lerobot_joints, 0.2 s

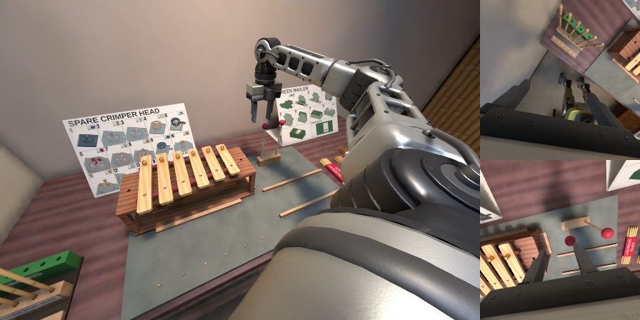R joints 102 74 -92 74 -89 100 23, 434 -520 257, 0 1 -100, -38 -92 -1, 50. L joints -14 136 37 95 136 -99 30, 371 291 454, 0 0 -100, 0 -100 0, 110. Torso joints 480. Base. Head -46 40. Camera 99 -61 522, 53 -55 -64, -72 -70 0
{"right_j1.pos": 102.2, "right_j2.pos": 73.8, "right_j3.pos": -92.0, "right_j4.pos": 73.9, "right_j5.pos": -88.9, "right_j6.pos": 100.1, "right_j7.pos": 22.7, "right_grip.pos": 46, "left_j1.pos": -14.1, "left_j2.pos": 135.7, "left_j3.pos": 37.4, "left_j4.pos": 95.2, "left_j5.pos": 136.1, "left_j6.pos": -98.7, "left_j7.pos": 30.2, "left_grip.pos": 100, "t1.pos": 479.8, "forward.pos": 0.0, "left.pos": 0.0, "turn_left.pos": 0.0, "pan.pos": -45.8, "tilt.pos": 40.1}

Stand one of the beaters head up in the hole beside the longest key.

{"right_j1.pos": 102.1, "right_j2.pos": 74.3, "right_j3.pos": -91.8, "right_j4.pos": 71.0, "right_j5.pos": -89.9, "right_j6.pos": 100.3, "right_j7.pos": 19.2, "right_grip.pos": 46, "left_j1.pos": -14.2, "left_j2.pos": 135.7, "left_j3.pos": 37.4, "left_j4.pos": 95.3, "left_j5.pos": 136.0, "left_j6.pos": -98.7, "left_j7.pos": 30.1, "left_grip.pos": 100, "t1.pos": 479.8, "forward.pos": 0.2, "left.pos": 0.0, "turn_left.pos": 0.0, "pan.pos": -45.7, "tilt.pos": 40.1}
